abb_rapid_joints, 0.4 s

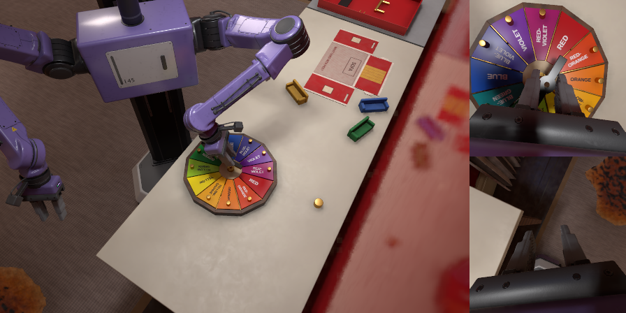R joints 163 36 0 124 92 37 52, 487 -341 154, 38 -9 -92, -22 -97 0, 41. L joints 120 39 53 126 53 102 115, 418 201 119, 18 38 -91, 90 -43 0, 26. Torso joints 713. Base. Camera 981 53 1029, -52 15 -84, 27 96 0
T_ROB_R: MoveAbsJ [162.5,36.3,-0.4,124.2,92.1,36.9,52.2], vmax, fine, tool0;
T_ROB_R: g_MoveTo 40.8;
T_ROB_L: MoveAbsJ [119.6,39.1,53.5,126.2,53.3,101.5,114.6], vmax, fine, tool0;
T_ROB_L: g_MoveTo 26.1;
Set_torso [712.6];
Set_base [0.0,0.0,0.0];

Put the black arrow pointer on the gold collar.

T_ROB_L: MoveAbsJ [117.1,39.8,51.5,127.6,50.2,99.6,117.7], vmax, fine, tool0;
T_ROB_L: g_MoveTo 16.5;
Set_base [0.1,0.0,0.0];
